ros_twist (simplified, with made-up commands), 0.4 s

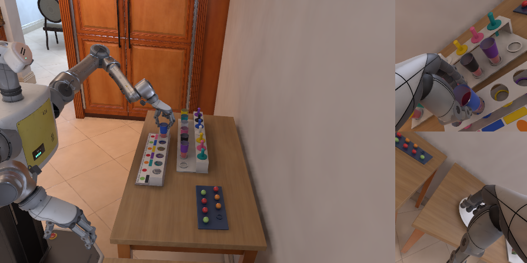R 407 -387 226, 0 0 -100, 100 0 0, 104, tips 9 -10 133, 25 112 135, 7 113 135, -11 113 131. L 537 432 126, 0 0 -100, -100 -7 0, 36, tips 14 -24 134, 26 -76 136, 7 -76 135, -11 -46 60. Base. Camera 728 -884 908, 0 86 -52, 99 6 10

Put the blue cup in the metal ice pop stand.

right_twist: {linear: {x: 0.000, y: 0.000, z: 0.000}, angular: {x: 0.00, y: 0.00, z: 0.00}}
right_gripper: {position: 0.104}
right_thumb: {thumb_x: 0.000, thumb_y: 0.000, thumb_z: 0.000}
right_index: {index_x: 0.000, index_y: 0.000, index_z: 0.000}
right_middle: {middle_x: 0.000, middle_y: 0.000, middle_z: 0.000}
right_ring: {ring_x: 0.000, ring_y: 0.000, ring_z: 0.000}
left_twist: {linear: {x: 0.000, y: 0.001, z: -0.069}, angular: {x: 0.00, y: 0.00, z: 0.00}}
left_gripper: {position: 0.021}
left_thumb: {thumb_x: 0.000, thumb_y: 0.000, thumb_z: 0.000}
left_index: {index_x: 0.000, index_y: 0.000, index_z: 0.000}
left_middle: {middle_x: 0.000, middle_y: 0.000, middle_z: 0.000}
left_ring: {ring_x: 0.000, ring_y: 0.000, ring_z: 0.000}
cmd_vel: {linear: {x: 0.000, y: 0.000}, angular: {z: 0.000}}
